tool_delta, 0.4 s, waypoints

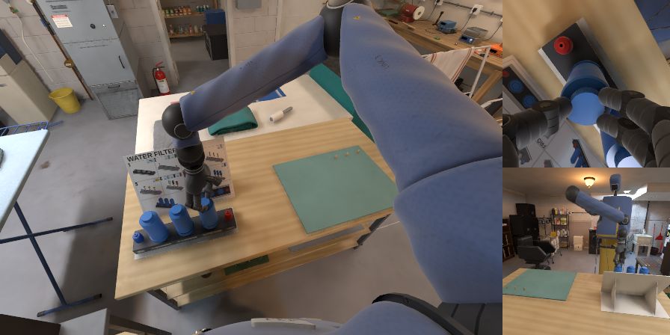R -177 674 438, -1 100 0, -37 0 -93, 27, tips 0 -27 176, 15 22 177, -15 23 177. Head -9 48. Camera 880, 0 74 67, 100 0 0

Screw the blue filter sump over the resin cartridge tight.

R500501500500500585485t500525490i500481493m500482493 E500500
